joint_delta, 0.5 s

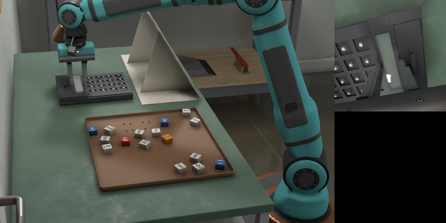R joints 23 15 90 0 74 65, 750 -285 47, 0 0 -100, 100 4 0, 31. Base. Camera 822 1364 791, -19 -86 -46, -98 21 2

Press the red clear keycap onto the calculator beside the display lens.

R509475521500504491500 B500500500
